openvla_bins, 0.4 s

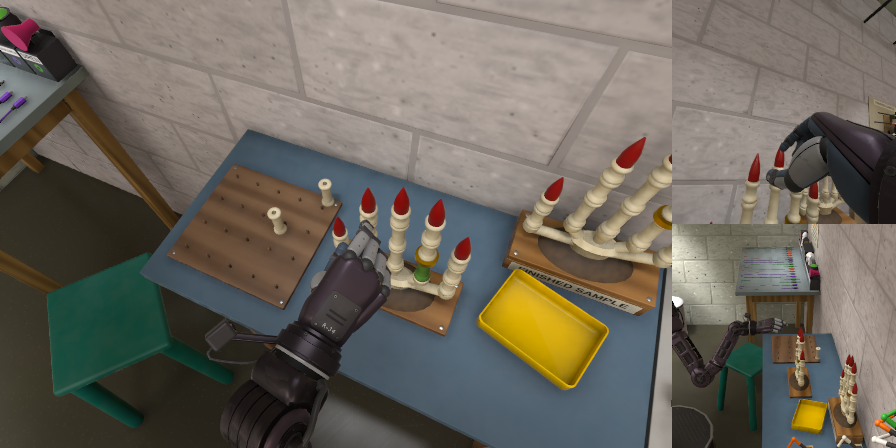R 19 17 455, 20 -54 82, 57 -61 -54, 17, tips 12 19 104, 13 60 105, 5 37 62, -8 34 56, -18 33 50. Base. Camera 672, -8 -51 -86

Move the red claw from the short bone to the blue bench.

130 130 130 146 122 182 53 128 128 128 128 128 128 128 128 128 128 128 128 128 128 128 128 128 128
